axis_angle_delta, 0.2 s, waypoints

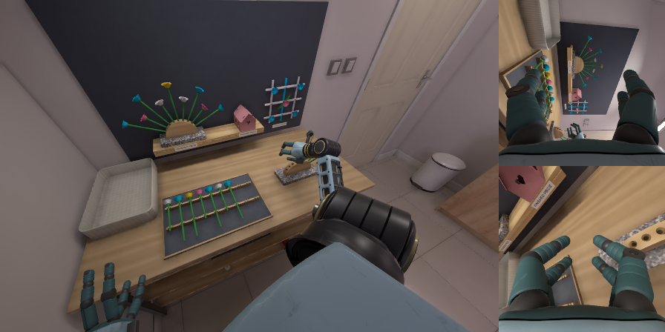R 390 -619 170, 76 -21 -62, -61 -58 -55, 31, tips 18 -24 131, 19 23 131, -19 24 131, -19 -24 131. L 397 70 198, 89 -46 6, -2 8 100, 112, tips 19 66 131, 19 -66 131, -19 -66 131, -19 66 131. Base. Head -47 43. Camera 107 -62 652, 50 -53 -69, -73 -68 0

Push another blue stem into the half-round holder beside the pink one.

right position: 3.8 6.7 -0.2; rotation: 0.10 0.67 0.74 14.3; gripper: 3.1; index: 0.0 0.0 0.0; middle: 0.0 0.0 0.0; ring: 0.0 0.0 0.0
left position: 0.0 0.0 0.0; rotation: -0.65 0.61 -0.46 0.1
base: 0.0 0.0 0.0
head: 0.1 0.0
